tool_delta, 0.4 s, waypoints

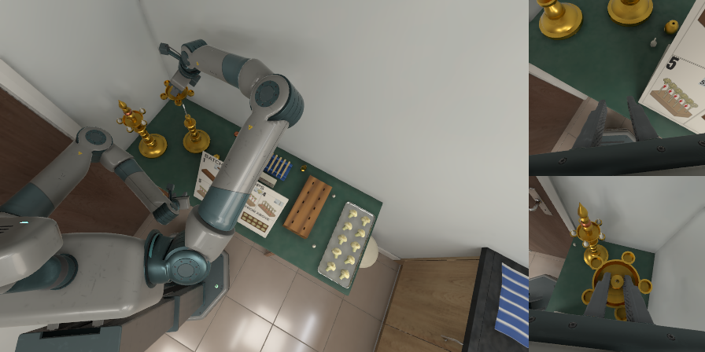R -268 789 626, -46 87 19, 39 0 92, 24. L -300 1141 303, -7 87 49, 99 0 14, 39. Base. Camera 1227, 8 94 34, 100 -9 0

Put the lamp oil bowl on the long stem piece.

R449507588494501509476 L500500500 B500500500
